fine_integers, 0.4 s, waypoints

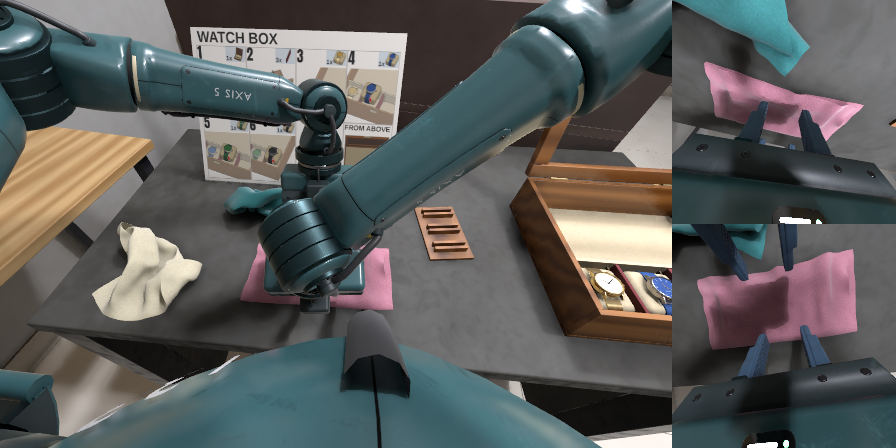R 314 51 48, 34 2 -94, 11 -99 2, 44. L 408 65 50, -30 -1 -95, 8 -100 -2, 44. Base. Head 6 49. Camera 107 8 429, 66 7 -75, 10 -100 0
31413,5133,4810,-30866,-1739,-5456,4432,40770,6514,4973,-30963,-1317,4785,4439,0,0,0,997,8513

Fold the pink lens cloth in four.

31206,6158,4107,-30859,-190,-5836,4432,40459,5916,4336,-31136,-55,4680,4439,0,-10,0,1010,8511
